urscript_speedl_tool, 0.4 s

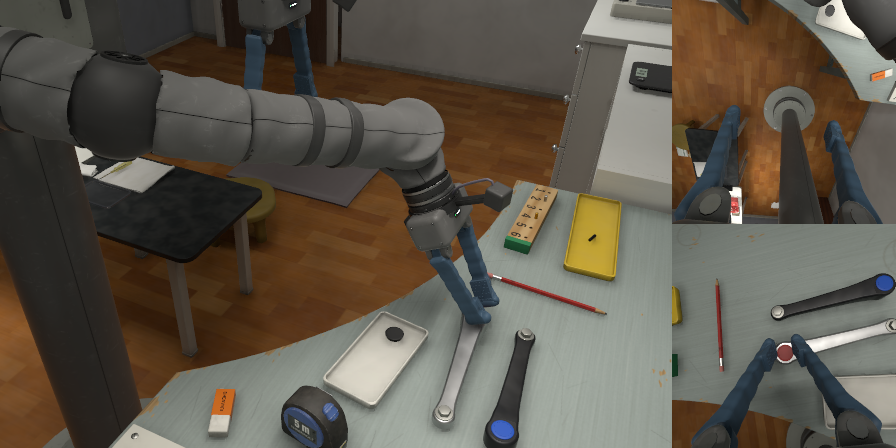R 200 547 610, 44 86 -24, -47 0 -88, 22. L -71 336 765, 0 100 0, -46 0 -89, 124. Camera 588, 1 56 83, 100 -1 0

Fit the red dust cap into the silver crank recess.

speedl(in_tool([0.003, 0.000, -0.005, 0.00, 0.00, 0.00]), a=5) # right
rq_move(178) # right
speedl(in_tool([0.000, 0.000, 0.000, 0.00, 0.00, 0.00]), a=5) # left
rq_move(0) # left
